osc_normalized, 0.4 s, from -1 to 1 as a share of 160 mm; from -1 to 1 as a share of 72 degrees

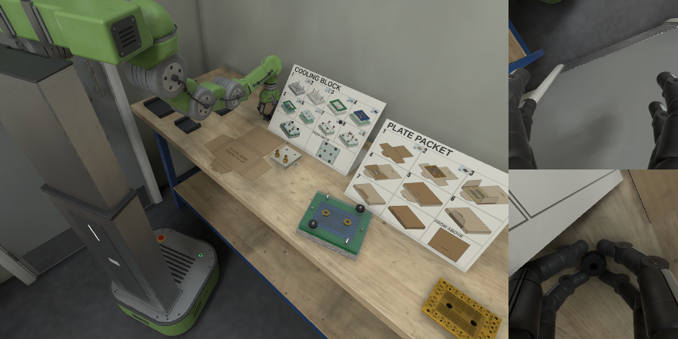R 644 -289 16, 0 0 -100, -62 79 0, 8, tips 19 -12 146, 18 12 147, -18 13 147, -18 -12 147. L 133 489 -9, 0 0 -100, -70 71 0, 126, tips 18 74 147, 18 -74 147, -18 -74 147, -18 74 147. Base. Camera -447 -696 832, 64 28 -71, 41 -91 0

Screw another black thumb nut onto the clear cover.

[0.000, 0.000, 0.000, 0.000, 0.000, 0.000, 1.00, 0.000, 0.038, 0.000, 0.000, -0.031, 0.001, 0.000, 0.016, 0.002, 0.000, -0.009, -0.004, 0.000, 0.000, 0.000, 0.000, 0.000, 0.000, -1.00, 0.000, 0.000, 0.000, 0.000, 0.000, 0.000, 0.000, 0.000, 0.000, 0.000, 0.000, 0.000, 0.000, 0.000, 0.000]
